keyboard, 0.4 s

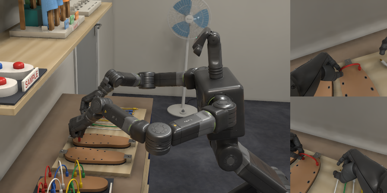R -247 825 1801, -5 88 -47, -99 0 11, 9, tips 15 30 124, 15 65 125, 6 44 75, -10 40 66, -21 39 60. L -265 838 1634, -2 94 35, 100 1 4, 0, tips 15 -39 126, 16 -54 126, 7 -43 73, -10 -40 65, -21 -39 59. Base. Camera 911, 1 37 93, 100 -3 0

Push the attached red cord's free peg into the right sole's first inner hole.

L> a1 f8 s1 thumb -1 5 2 index -1 -5 2 middle 0 0 -1 ring 0 -1 0 little -1 -1 0
